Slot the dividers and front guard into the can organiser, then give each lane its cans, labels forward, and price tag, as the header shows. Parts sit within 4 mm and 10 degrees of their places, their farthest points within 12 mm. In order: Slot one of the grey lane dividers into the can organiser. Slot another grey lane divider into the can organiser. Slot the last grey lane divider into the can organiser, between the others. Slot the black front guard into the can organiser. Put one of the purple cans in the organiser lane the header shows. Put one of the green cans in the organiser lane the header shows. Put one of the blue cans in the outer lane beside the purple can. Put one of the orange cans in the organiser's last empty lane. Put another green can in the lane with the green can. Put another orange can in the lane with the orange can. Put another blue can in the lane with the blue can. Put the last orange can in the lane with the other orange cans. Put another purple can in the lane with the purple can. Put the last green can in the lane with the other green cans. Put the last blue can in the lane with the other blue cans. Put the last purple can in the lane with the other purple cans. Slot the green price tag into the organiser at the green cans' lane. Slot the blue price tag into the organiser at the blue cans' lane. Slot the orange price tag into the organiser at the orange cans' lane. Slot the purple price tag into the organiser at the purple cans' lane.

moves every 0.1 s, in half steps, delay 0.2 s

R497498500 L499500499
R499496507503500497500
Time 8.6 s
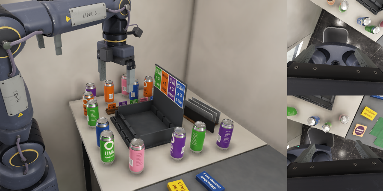C526 R481572417500600500576500435110e433519356 L415561465500600500576500435110e338516462

R499492518508500494500 L497498500
R501488534518500484500
R501486548528502477500
R502482557534502469500
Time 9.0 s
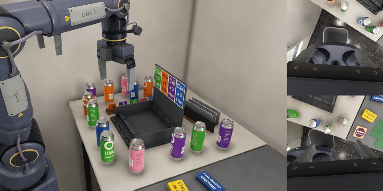C526 R481571420503600504576500435110e432519356 L415560465500600500576500435110e338516462

R503480561541502465500
R505476562543502463500
R505476559541502465500
R502478551532502472500 L499500499
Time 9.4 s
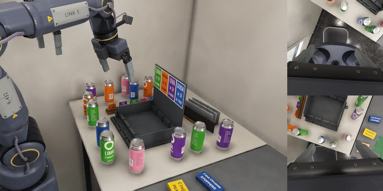C526 R483568432525593528575500434110e426520351 L415560465500600500576500435110e338516462

R501484540522502480500
R499490524512502490500
hold
R499498501
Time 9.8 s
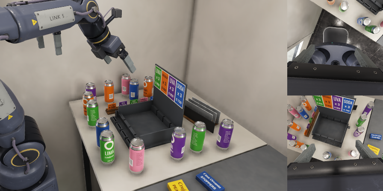C526 R483564441541580545574500433110e421521348 L415561465500600500576500435110e338516462

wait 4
R496498499
hold
hold
R499498499
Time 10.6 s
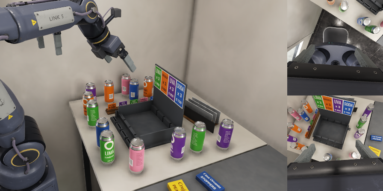C526 R483564442541579545574500432110e420521347 L415561465500600500576500435110e338516462

hold
L499498499
R499488499e497490500 L499488499e500490500
R499472499e499474501 L497474500e500474500
R497456500e500460500 L497458500e500460500
R497446500e503454500 L497446500e500454500
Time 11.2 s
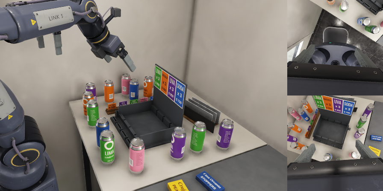C526 R483563442541579545574500432110e420521347 L415560465500600500576500435110e338516462

R497444500e500454500 L499442499e503454500
R499450499e500456500 L499450499e500456500
R499458499e500458500 L499458499e500458500
R499458499e500458500 L499460499e500458500
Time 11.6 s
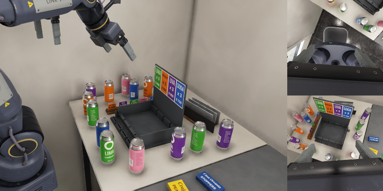C526 R483553442541579546574500432110e420512347 L415550465500600500576500435110e338507462

R499458499e500458500 L499458499e500458500
R497464500e499456499 L497464500e497456500
R497480500e499466499 L497480500e497468500
hold
